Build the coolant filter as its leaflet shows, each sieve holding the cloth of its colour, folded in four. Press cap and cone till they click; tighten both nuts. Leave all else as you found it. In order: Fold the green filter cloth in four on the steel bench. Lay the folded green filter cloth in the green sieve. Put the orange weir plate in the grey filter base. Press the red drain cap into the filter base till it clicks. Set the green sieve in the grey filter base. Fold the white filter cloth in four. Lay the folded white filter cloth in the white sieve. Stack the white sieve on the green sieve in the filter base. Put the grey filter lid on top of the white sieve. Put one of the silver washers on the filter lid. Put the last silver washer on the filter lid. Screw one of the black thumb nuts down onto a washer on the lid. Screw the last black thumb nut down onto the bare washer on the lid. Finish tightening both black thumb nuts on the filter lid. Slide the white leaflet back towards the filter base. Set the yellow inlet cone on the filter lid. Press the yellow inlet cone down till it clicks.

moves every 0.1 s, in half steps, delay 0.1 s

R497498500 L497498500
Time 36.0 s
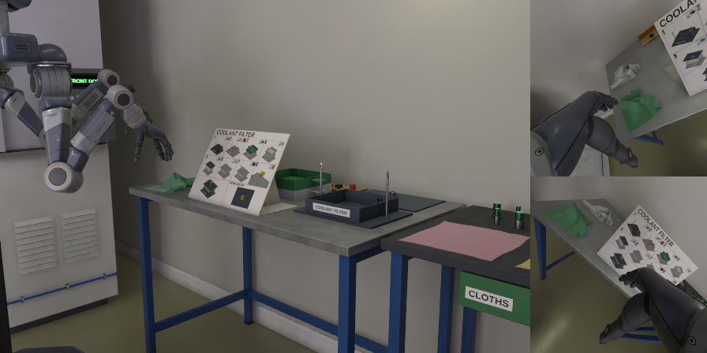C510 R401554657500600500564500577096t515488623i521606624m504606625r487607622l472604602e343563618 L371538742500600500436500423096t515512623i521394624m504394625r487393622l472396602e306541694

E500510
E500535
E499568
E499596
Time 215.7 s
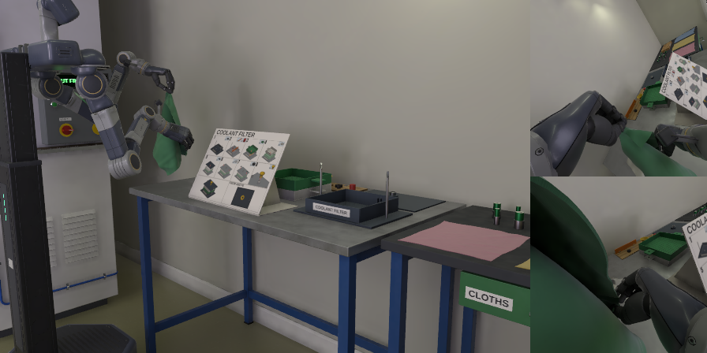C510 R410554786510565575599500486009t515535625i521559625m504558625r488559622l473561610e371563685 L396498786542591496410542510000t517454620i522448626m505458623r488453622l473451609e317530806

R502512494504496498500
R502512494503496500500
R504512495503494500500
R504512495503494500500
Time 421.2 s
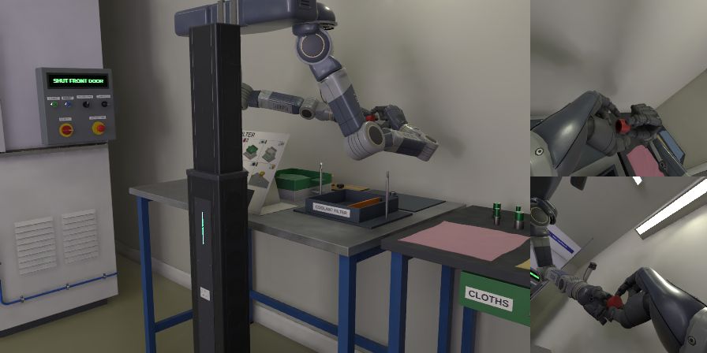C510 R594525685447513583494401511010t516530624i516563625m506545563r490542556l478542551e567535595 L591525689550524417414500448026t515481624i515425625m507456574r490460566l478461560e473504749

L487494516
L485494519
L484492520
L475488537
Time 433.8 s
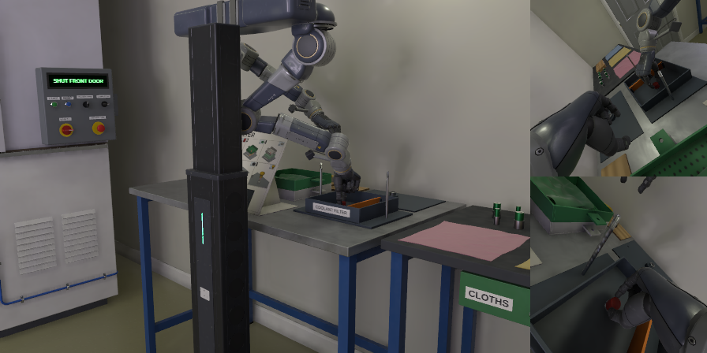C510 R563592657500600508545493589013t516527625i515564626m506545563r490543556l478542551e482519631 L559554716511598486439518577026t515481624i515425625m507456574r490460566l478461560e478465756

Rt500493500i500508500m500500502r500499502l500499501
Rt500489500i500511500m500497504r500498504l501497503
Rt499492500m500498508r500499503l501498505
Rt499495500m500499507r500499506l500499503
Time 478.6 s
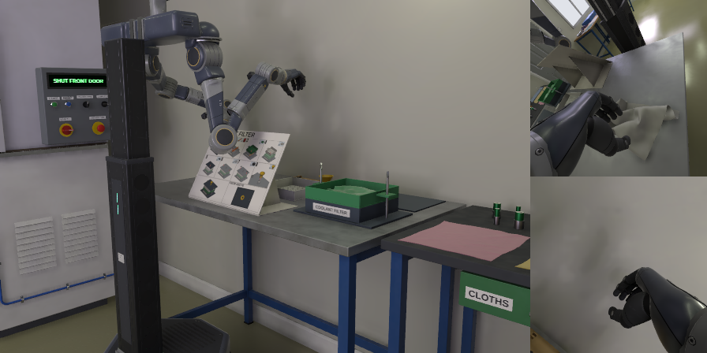C510 R528500751538571560537429560021t515529624i521565626m504565626r487565621l473568609e461541672 L442571833500600500512500599041t515481624i521425625m504425625r487425622l473422609e381494838

B504500500
hold
hold
hold
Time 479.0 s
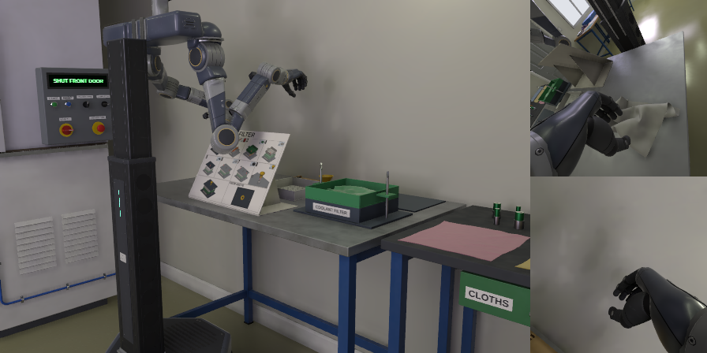C510 R529500752538571560538429560021t515529624i521565626m504565626r487565621l473568609e462541673 L444571834500600500512500599041t515481624i521425625m504425625r487425622l473422609e383493839

hold
hold
hold
hold
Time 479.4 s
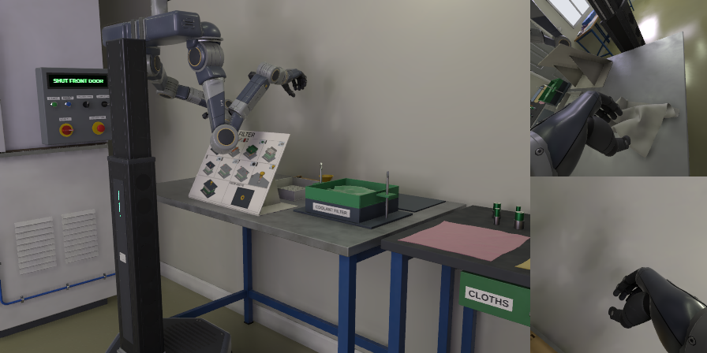C510 R529499752538571560537429560021t515529624i521565626m504565626r487565621l473568609e462541673 L443571834500600500512500599041t515481624i521425625m504425625r487425622l473422609e383493839

hold
hold
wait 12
R498500499 L498500499
R498510499e503512500 L498510499e503512500
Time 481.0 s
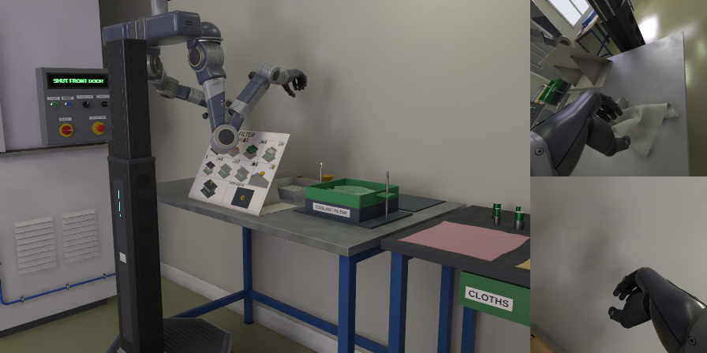C510 R529500752538571560537429560021t515529624i521565626m504565626r487565621l473568609e462541673 L443571834500600500512500599041t515481624i521425625m504425625r487425622l473422609e383494839

R497528497e503528500 L498526499e503528500
R497538497e504538498 L498538499e503540500
R498536499e505536497 L498536499e503538500
R500524497e504526498 L500524497e503528500
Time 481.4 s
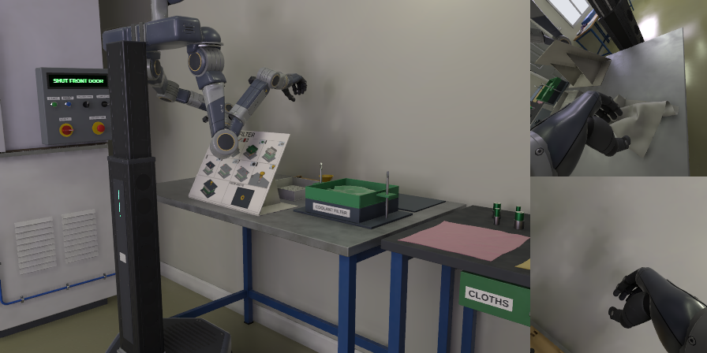C510 R529505752538571560538429560021t515529624i521565626m504565626r487565621l473568609e462546673 L443576834500600500512500599041t515481624i521425625m504425625r487425622l473422609e383499839

Re503510500
R497500497
hold
hold
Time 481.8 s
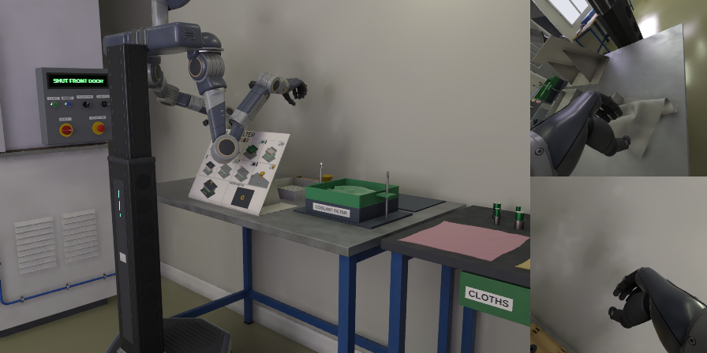C510 R529508752538571560537429560021t515529624i521565626m504565626r487565621l473568609e462549673 L444579834500600500512500599041t515481624i521425625m504425625r487425622l473422609e383502839

hold
L503522505500508500500
L511544512500516500500
L514552514500518500500
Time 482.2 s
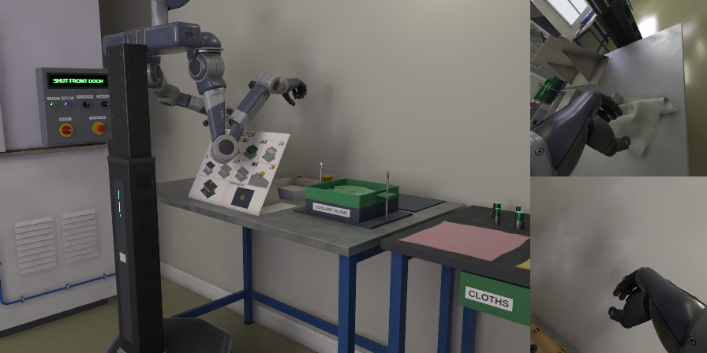C510 R529508752538571560537429560021t515529624i521565626m504565626r487565621l473568609e462549673 L444581834500600500514500599041t515481624i521425625m504425625r487425622l473422609e384503839

L511550514500518500500
L507538508
L502524501503504500500
L498518499
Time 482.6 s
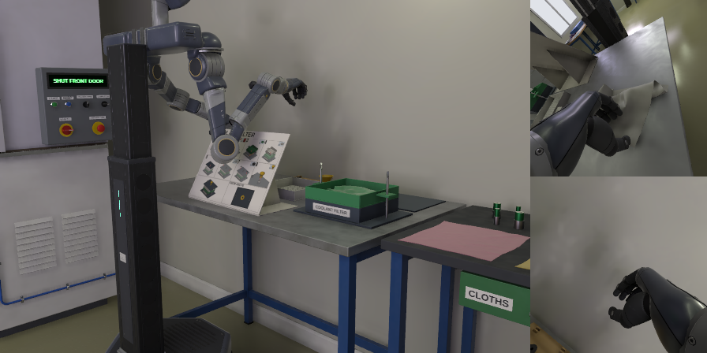C510 R529508752538571560538429560021t515529624i521565626m504565626r487565621l473568609e462549673 L447592837500600499526501597041t515481624i521425625m504425625r487425622l473422609e396508834

L496518499
L498520499
L500518497
L498514499
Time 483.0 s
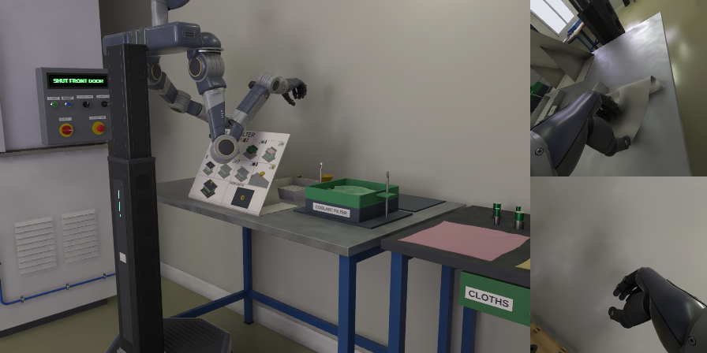C510 R529508752538571560537429560021t515529624i521565626m504565626r487565621l473568609e462549673 L447596837500600500526500596041t515481624i521425625m504425625r487425622l473422609e398510833

L498510499
L500508497
L497508497
hold
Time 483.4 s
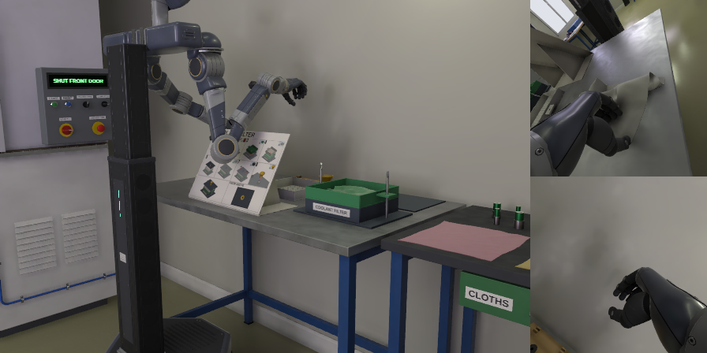C510 R529508752538571560537429560021t515529624i521565626m504565626r487565621l473568609e462549673 L447599837500600500526500597041t515481624i521425625m504425625r487425622l473422609e399512831

hold
L498508499
Lm500499501
hold
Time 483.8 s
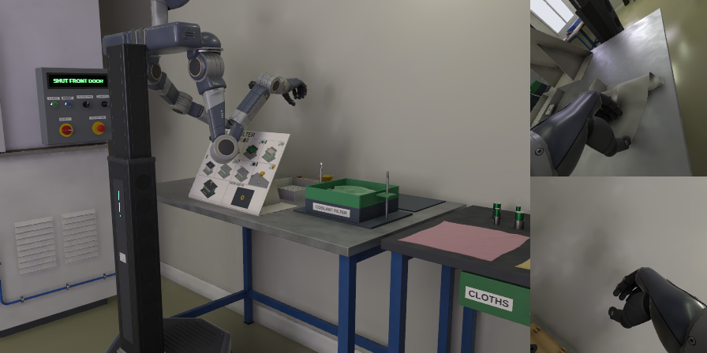C510 R529508751538571560537429560021t515529624i521565626m504565626r487565621l473568609e462549673 L447599837500600500526500597041t515481624i521425625m504426625r487425622l473422609e399512831

Lt499495500i500503500m500503500r500505500l500505500
Lt500495500i500504500m500504500r500506500l500506500
Li500504500m500504500r500506500
Lt500496500i500504500m500504500r500506500l499505500
Lt500496500i500504500m500504500r500506500l499505500
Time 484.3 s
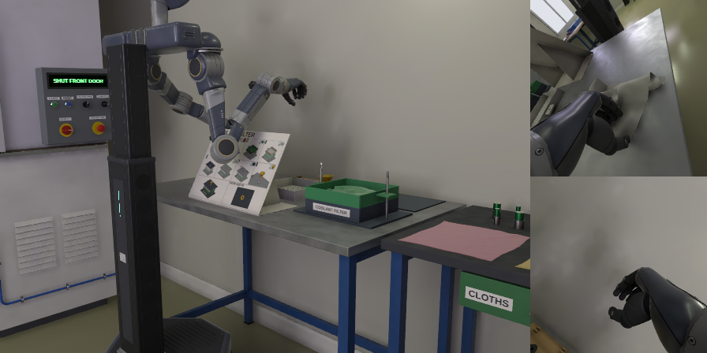C510 R529508751538571560537429560021t515529624i521565626m504565626r487565621l473568609e462549673 L447599837500600501526500597035t515479624i521428625m504429625r487430622l473428609e399512831

Li500504500m500504500r500506500l500505500
Lt500496500i500504500m500504500r500506500l500505500
Lt500496500i500504500m500504500r500506500l500505500
Lt500496500i500504500m500504500r500506499l500505500
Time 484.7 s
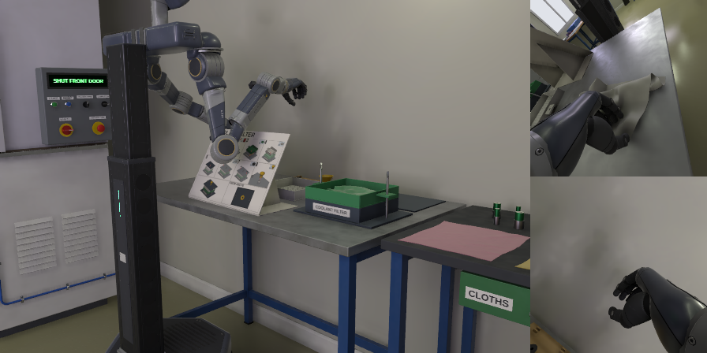C510 R529508751538571560537429560021t515529624i521565626m504565626r487565621l473568609e462549673 L447599838500600501526499597028t515476624i521433625m504434625r487437622l473433609e399512831

Lt500495500i500504500m500504500r500506499l500504500
Lt501495500i500504500m500504500r500506500l500504500
Lt501495500i500503500m500504500r500505500l500504500
Lt501495500i500503500m500504500r500505500l500504500
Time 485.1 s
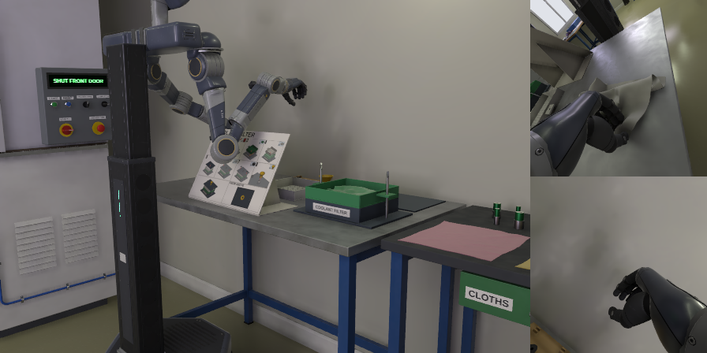C510 R529508751538571560537429560021t515529624i521565626m504565626r487565621l473568609e462549673 L447599838500600501526499597020t514473624i521438625m504439625r487445621l472439609e399512831

Lt501495500i500503501m500504501r500506500l500504500
Lt501494500i500503501m500504501r500505500l500504500
Lt501494500i500504500m500504500l500504500
Lt500494500i500506500m500505500l500504500
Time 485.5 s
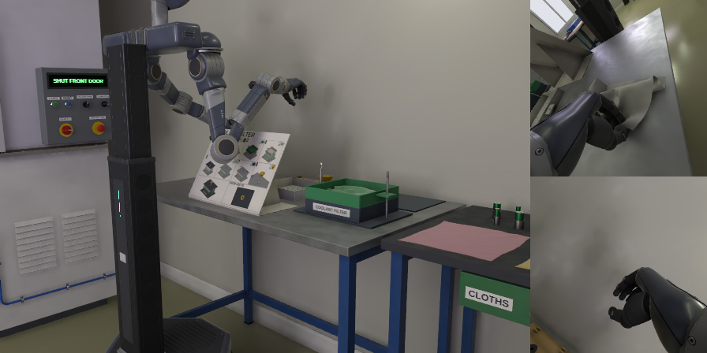C510 R529508751538571560537429560021t515529624i521565626m504565626r487565621l473568609e462549673 L447599837500600501526499596011t515468624i521442626m504443625r487451622l472444609e399512831

Lt500494500i500506500m500505500r500501500l500505500
Lt500499500i500505500m500505500l500505500
Li500507499m500506500
Lt501495499i500503499m500501499
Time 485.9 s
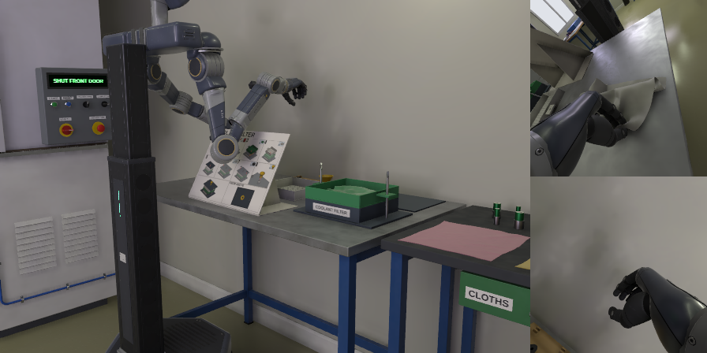C510 R529508751538571560537429560021t515529624i521565626m504565626r487565621l473568609e462549673 L447598837500600501526499596003t514465625i521447626m504447626r487453622l472450609e399512831

Lt502478492i499510495m500504497
Lt505461482i498518491m501508495
Lt507453473i497525487m501513493
Lm501513493
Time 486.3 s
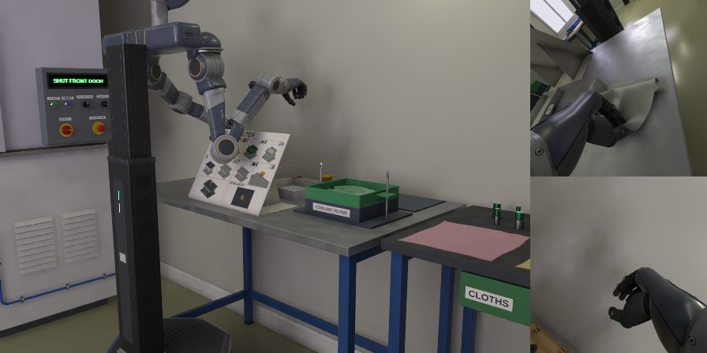C510 R529508751538571560537429560021t515529624i521565626m504565626r487565621l473568609e462549673 L447599838500600501526499597001t514464625i521448625m504448625r487453622l472451609e399512831

hold
hold
hold
hold
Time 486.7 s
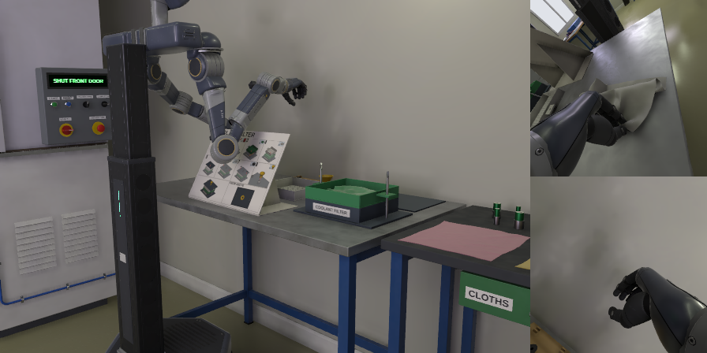C510 R529508751538571560537429560021t515529624i521565626m504565626r487565621l473568609e462549673 L447599837500600501526500597000t515462624i521448626m503448625r487453622l472451609e399512831

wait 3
L496502499e504496501
L496498499e499492504
L496492499t507456473i497526486
L497486497
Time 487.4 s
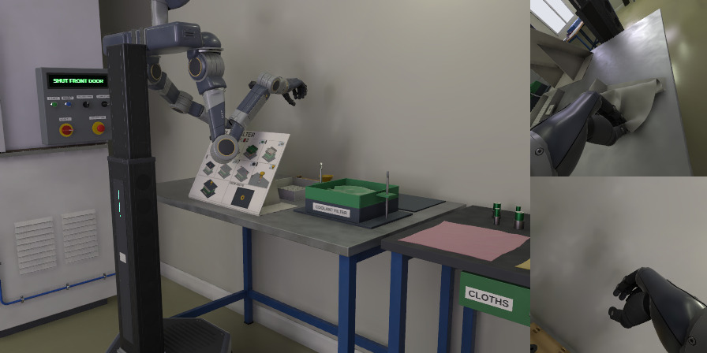C510 R529508752538571560538429560021t515529624i521565626m504565626r487565621l473568609e462549673 L447598837500600500526500596000t515462624i522448626m503448625r487453622l472451609e399511832

L498476496
L497468495
L497466495
L497466495
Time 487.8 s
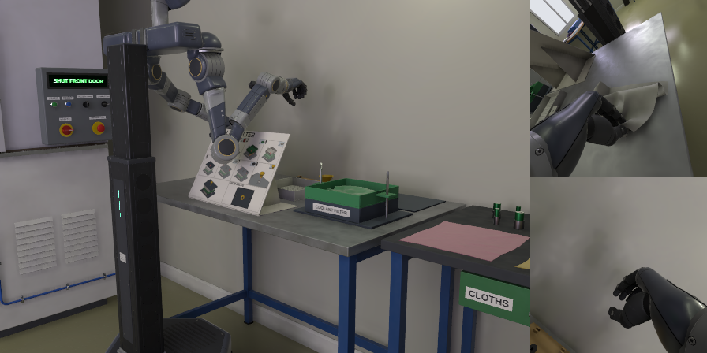C510 R529508752538571560537429560021t515529624i521565626m504565626r487565621l473568609e462549673 L447593837500600501526500596000t515462624i521448626m503448625r487453622l472451609e395508835

L497466495
L497470495
L498482496
hold
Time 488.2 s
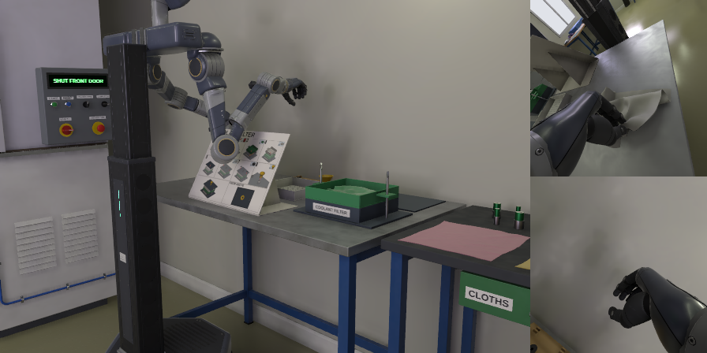C510 R529508752538571560537429560021t515529624i521565626m504565626r487565621l473568609e462549673 L446587836500600501526500596000t515462624i521448626m503448625r487453622l472451609e392506836

hold
hold
L499482494497488500500e491490505
L499468492497476500500
L499462492498474499500
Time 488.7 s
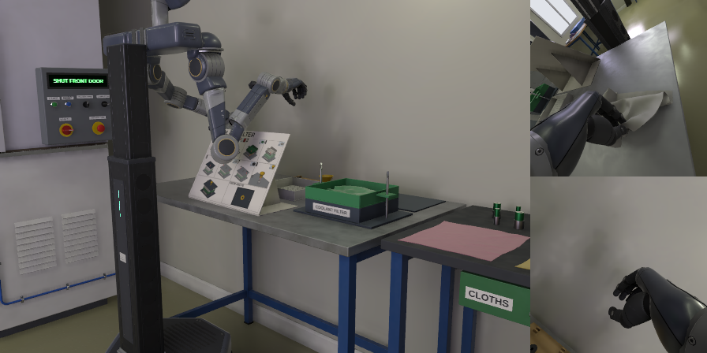C510 R529508752538571560537429560021t515529624i521565626m504565626r487565621l473568609e462549673 L446585836500600500523501597000t515462624i521448626m503448625r487453622l472451609e391504837

L499462492498474499500
L499462492497472500500
L500464490497472500500
L500464490497472500500e467488506
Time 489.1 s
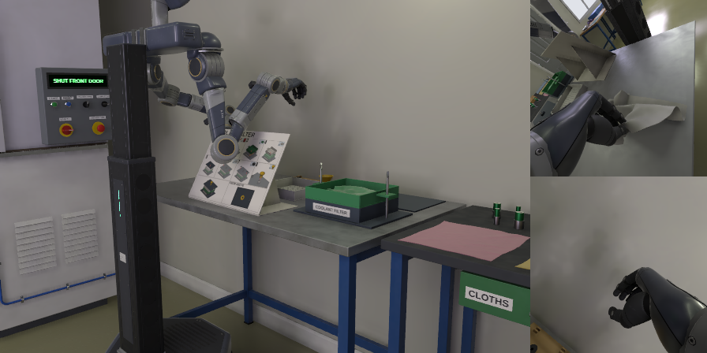C510 R529508752538571560537429560021t515529624i521565626m504565626r487565621l473568609e462549673 L447576834500600498502502600000t515462624i521448626m503448625r487453622l472451609e383502839

L501462493497472497500e467486506
L501462493498472499500
L500464490497474500500
L499464492497474500500
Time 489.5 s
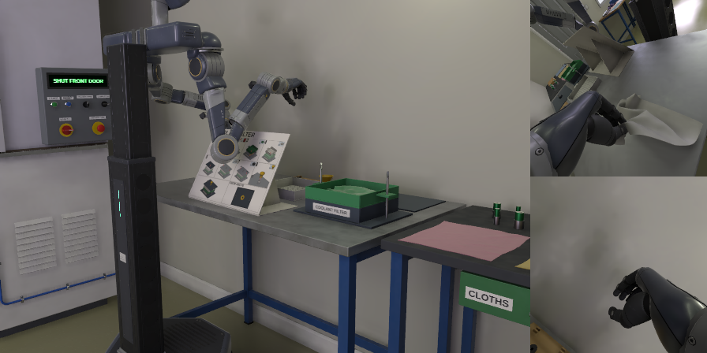C510 R529508752538571560537429560021t515529624i521565626m504565626r487565621l473568609e462549673 L447568832501600497481503598000t514462624i521448626m503448625r487453622l472451609e375500841

L499464492497472497500
L499464492497472497500e462490500
L496466492497472497500e460488499
L495468493495470496500e460494496
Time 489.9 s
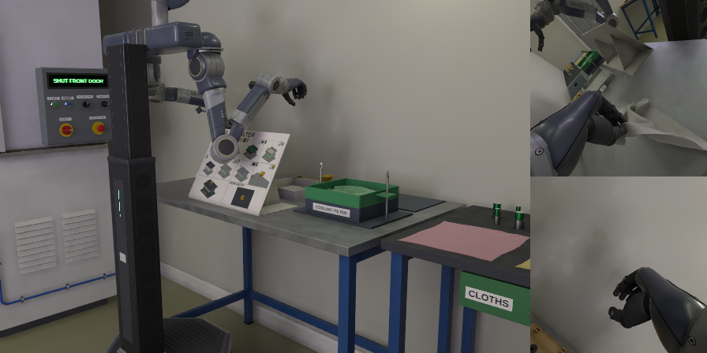C510 R529508752538571560537429560021t515529624i521565626m504565626r487565621l473568609e462549673 L447560831503600495459506591000t514462624i521448626m503447626r487453622l472451609e364497841

L497468495495470496500
L495470493497470495500
L496470492497470495500
L496468492495472496500
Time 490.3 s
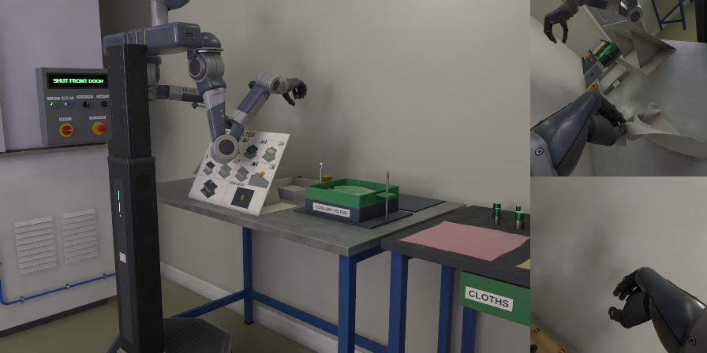C510 R529508752538571560537429560021t515529624i521565626m504565626r487565621l473568609e462549673 L447554830507600493441510580000t514462624i521448626m503447626r487453622l472451609e357497839

L497468495495472496500e465486492
L497468495497470495500
L496468492498470496500
L496468492497470497500
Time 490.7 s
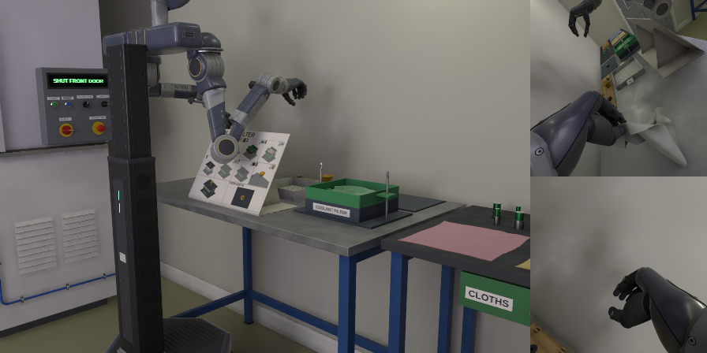C510 R529508752538571560537429560021t515529624i521565626m504565626r487565621l473568609e462549673 L447547829512599492425514565000t513462624i521448626m503447626r487453622l472451609e348495837

L496468492495472496500
L496468492497472495500
L496468492497470495500e469476488
L496468492495470496500
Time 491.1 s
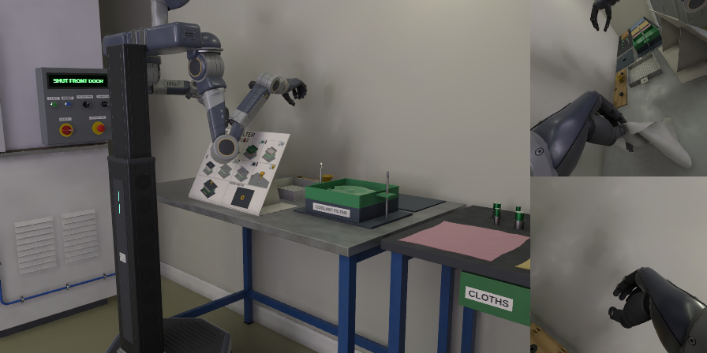C510 R529508752538571560537429560021t515529624i521565626m504565626r487565621l473568609e462549673 L446540827516598493413518547000t513461624i521448626m503447626r487453622l472451609e341492834

L496472492497474497500m502515492
L497482495500484497500
hold
hold
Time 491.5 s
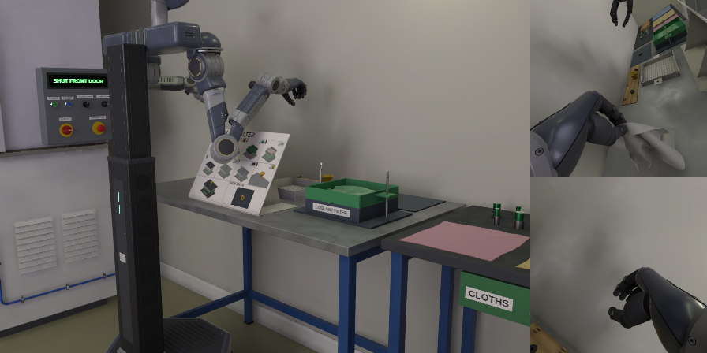C510 R529508752538571560537429560021t515529624i521565626m504565626r487565621l473568609e462549673 L446534826520598494407521529000t514461624i521448626m507446627r487453622l472451609e335487832

hold
hold
hold
hold
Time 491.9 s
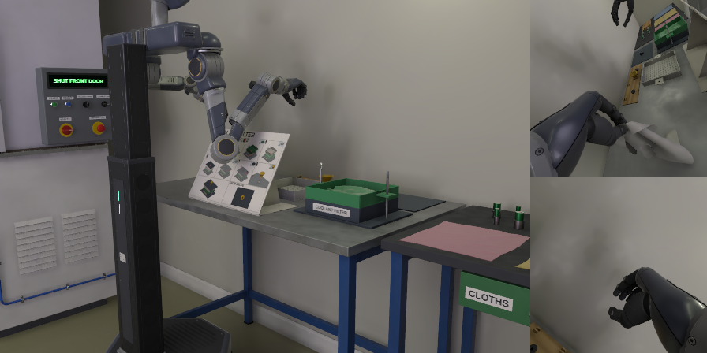C510 R529508752538571560537429560021t515529624i521565626m504565626r487565621l473568609e462549673 L446535826520598494407521529000t514461624i522449626m509446627r487453622l472451609e335487832

L500498497
hold
hold
hold
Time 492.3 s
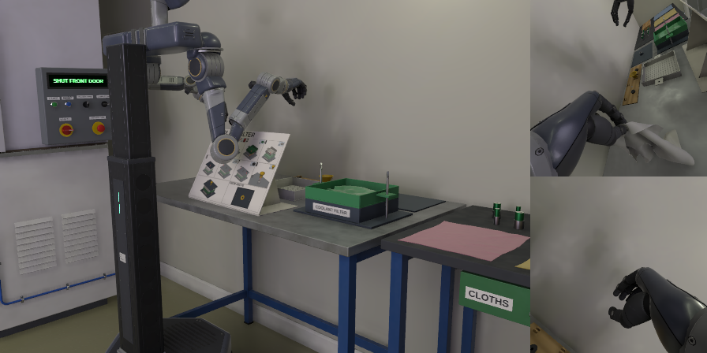C510 R529508752538571560537429560021t515529624i521565626m504565626r487565621l473568609e462549673 L446534826520598494407521529000t514461624i522449626m509446627r487453622l472451609e335487832

B494500500
B482501500
B469501500
B457502500
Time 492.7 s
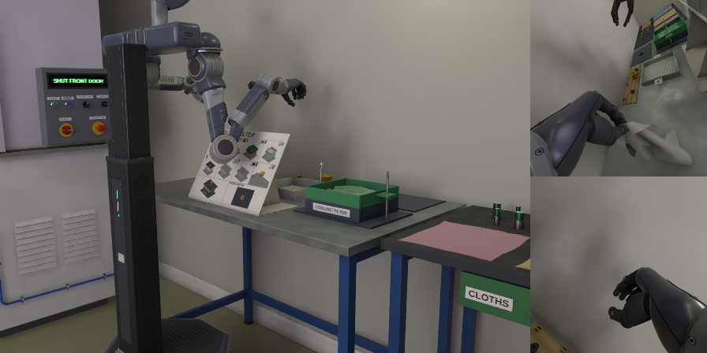C510 R527509751537571560538430560021t515529624i521565626m504565626r487565621l473568609e459549671 L445535825520598494407521529000t514461624i522449626m509446627r487453622l472451609e332487830

B448502500
B441503500
B439503500
B440502500
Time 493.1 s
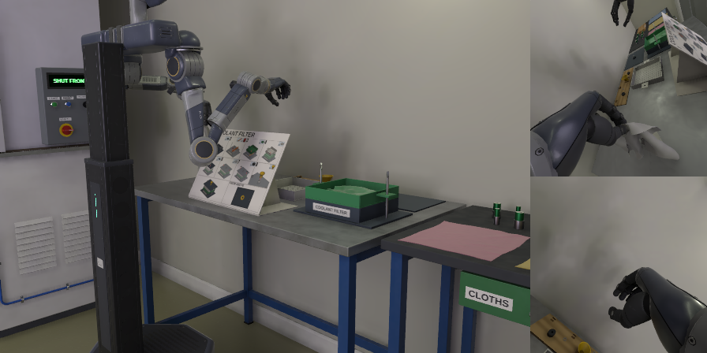C510 R506508732538570560537429560021t515529624i521565626m504565626r487565621l473568609e437549652 L423534807520598494407521529000t514461624i522449626m509446627r487453622l472451609e310487811

B444502500
B451502500
B460502500
B471501500
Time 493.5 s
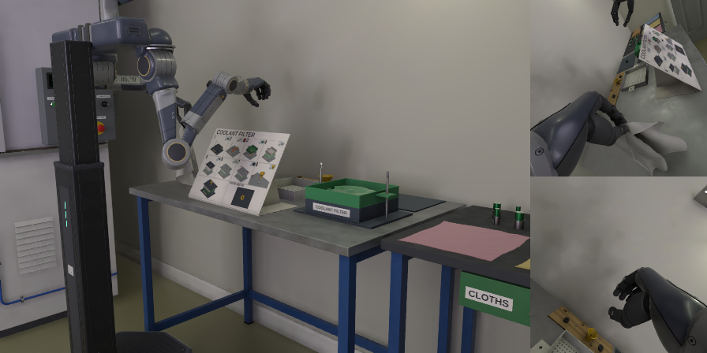C510 R490508719538571560537429560021t515529624i521565626m504565626r487565621l473568609e424549640 L407534793520598494407521529000t514461624i522449626m509446627r487453622l472451609e297487800

B485501500
hold
hold
L506504505499500502500
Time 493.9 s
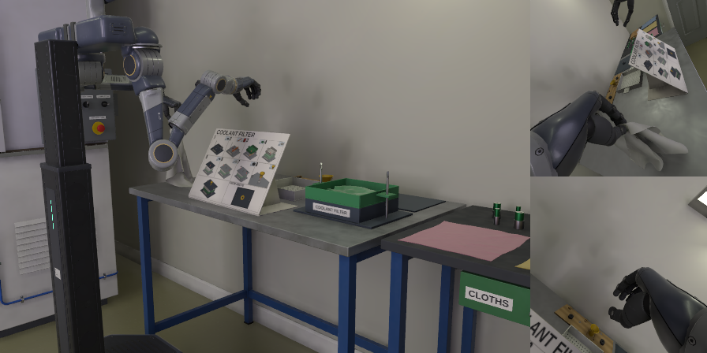C510 R483508713538570560537429560021t515529624i521565626m504565626r487565621l473568609e418549635 L401534788520598494407521529000t514461624i522449626m509446627r487453622l472451609e291487794

hold
hold
hold
hold
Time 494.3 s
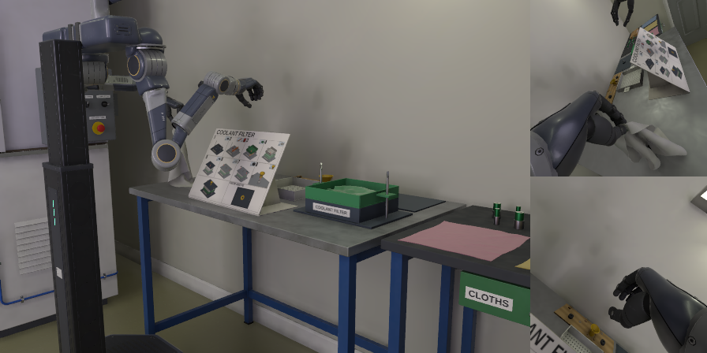C510 R485508714538571560537429560021t515529624i521565626m504565626r487565621l473568609e418549635 L402535789520598494407521529000t514461624i522449626m509446627r487453622l472451609e291487794

hold
L503500500
hold
L497498497
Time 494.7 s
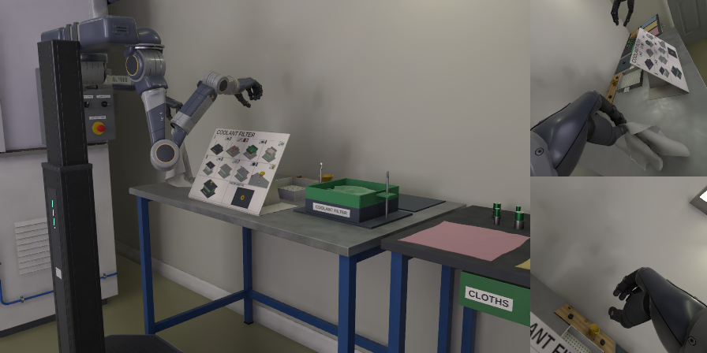C510 R485508714538571560537429560021t515529624i521565626m504565626r487565621l473568609e418549635 L402535789520598494407521529000t514461624i522449626m509446627r487453622l472451609e291487794

L497498497
L500498497
L503498497 B499501500
L506500499 B498502500
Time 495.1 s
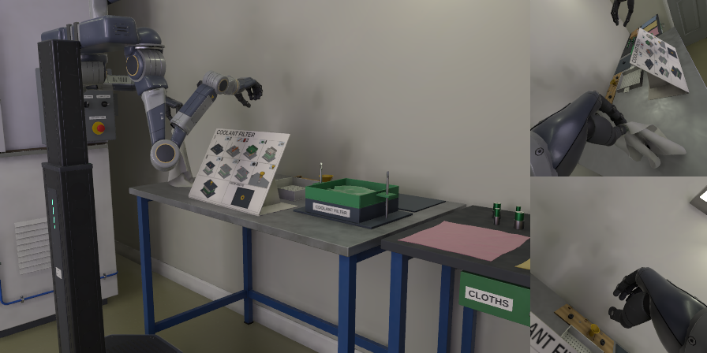C510 R484508714538571560537429560021t515529624i521565626m504565626r487565621l473568609e418549635 L402534789520598494407521529000t514461624i522449626m509446627r487453622l472451609e291487794

L506500499 B497503500
L505498497 B497503500
L507498495 B497504500
L510498498 B496504500
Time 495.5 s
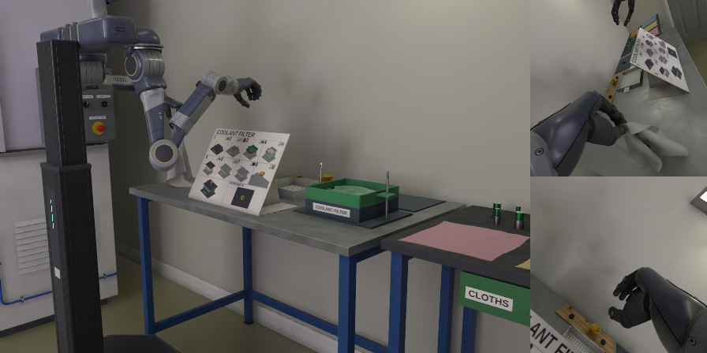C510 R483508714538571560537429560021t515529624i521565626m504565626r487565621l473568609e417549635 L402535789520598494407521529000t514461624i522449626m509446627r487453622l472451609e291487795

L513500500 B495505500
L514498499 B495505500
L514498496 B495506500
L515498497 B494506500
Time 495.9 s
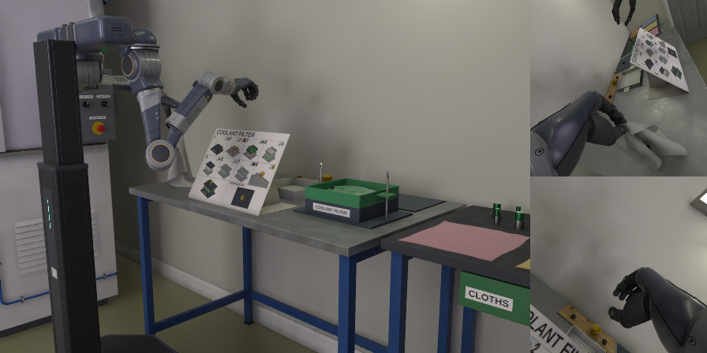C510 R480508714538571560537429560021t515529624i521565626m504565626r487565621l473568609e414549636 L402535789520598494407521529000t514461624i522449626m509446627r487453622l472451609e291487797

L518498497 B493507500
L518498497 B493507500
L518498497 B493508500
L521500496 B492508500
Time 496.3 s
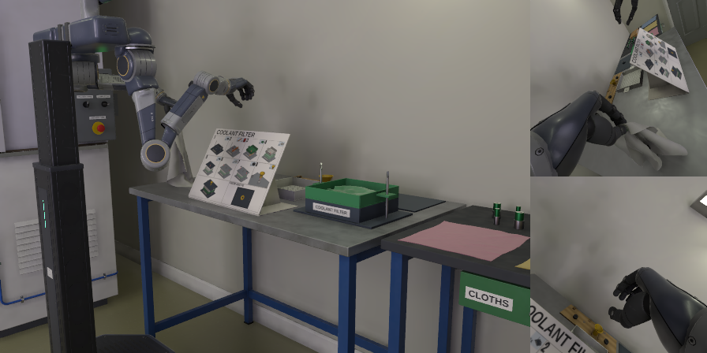C510 R476508715538571560537429560021t515529624i521565626m504565626r487565621l473568609e410549636 L402535789520598494407521529000t514461624i522449626m509446627r487453622l472451609e291486799

L524500496e528488513 B491509500
L524498496e527492511 B491509499
L524498496e525496510 B491509499
L525500497 B491510500
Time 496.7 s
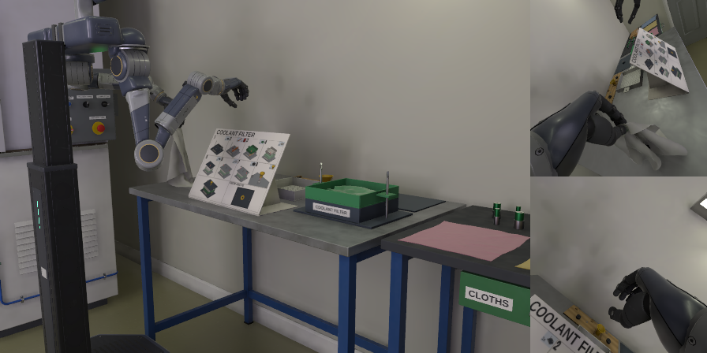C510 R471508715538571560538429560021t515529624i521565626m504565626r487565621l473568609e404549636 L402535789520598494407521529000t514461624i522449626m509446627r487453622l472451609e291485802

L528500497 B490511500
L528498497 B490511500
L527498496 B490511500
L527498496 B489511500
